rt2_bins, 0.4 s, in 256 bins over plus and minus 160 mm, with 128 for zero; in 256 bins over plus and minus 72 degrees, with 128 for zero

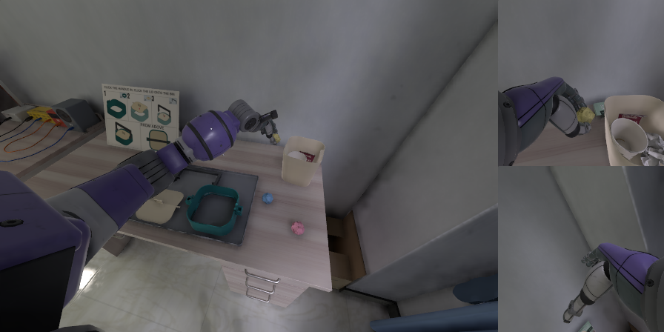R 555 -122 614, 61 67 -42, 78 -61 16, 96, tips 15 -12 123, 21 106 124, 4 106 125, -13 107 122. L 705 215 165, 28 -40 -87, -91 -40 -11, 26, tips 15 -24 124, 24 -66 126, 6 -65 125, -10 -43 56. Base. Head 28 44. Camera 165 39 547, 64 34 -69, 47 -88 0

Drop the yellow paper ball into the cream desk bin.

0 128 128 128 128 128 128 0 128 128 128 128 128 128 128 128 128 128 128 128 135 57 149 128 130 100 224 128 128 128 128 128 128 128 128 128 128 128 128 128 128 128 128 128
